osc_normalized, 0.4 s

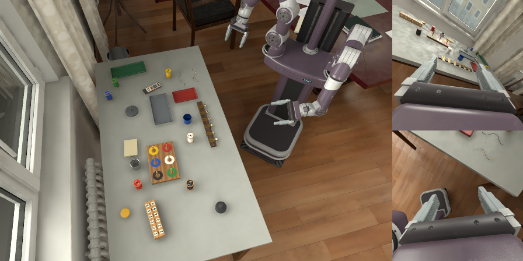R 125 -420 239, 41 -5 -91, -5 -100 3, 94. L 476 5 215, 57 -81 -12, -73 -57 37, 94. Base. Camera 1394 99 1373, -45 -28 -85, -53 85 0

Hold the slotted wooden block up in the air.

[0.000, -0.002, -0.001, 0.000, 0.000, 0.000, -1.00, 0.000, -0.002, 0.000, 0.000, 0.000, 0.000, -1.00, 0.564, -0.112, 0.073]
